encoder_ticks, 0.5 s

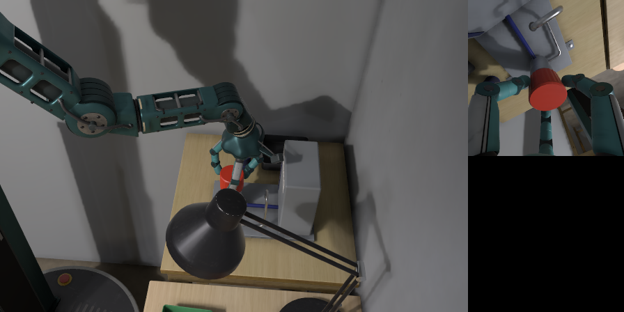R joints -33 29 59 6 -61 167, 482 264 903, -15 -13 -98, -71 -68 20, 56, tips 0 -37 152, 32 19 152, -30 17 152. Torso joints 832. Base. Camera 686 -498 1804, -18 67 -72, 96 28 3
1677,2382,2721,2120,1356,3953,56,0,-37,152,32,19,152,-30,17,152,832,0,0,2048

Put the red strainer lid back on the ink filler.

1694,2404,2683,2310,1249,3463,67,0,-42,152,37,21,153,-35,20,152,832,0,0,2048
